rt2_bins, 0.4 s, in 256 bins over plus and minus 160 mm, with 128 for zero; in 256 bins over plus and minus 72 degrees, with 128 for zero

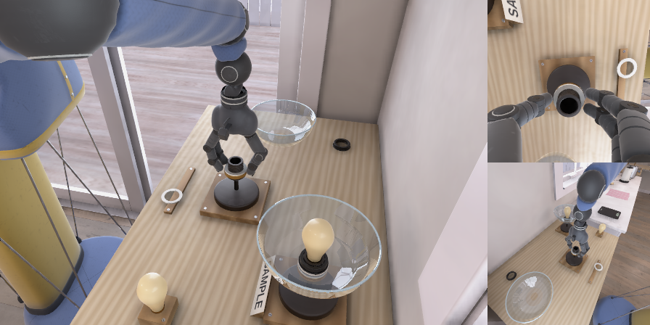R 665 -132 125, -1 0 -100, -95 30 1, 58, tips 0 -41 177, 15 39 178, -15 39 178. Base. Camera 743 -850 713, -6 78 -63, 100 7 -1

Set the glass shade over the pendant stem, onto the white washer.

0 128 128 142 128 128 128 145 128 125 128 128 131 128 128 132 128 128 128 128
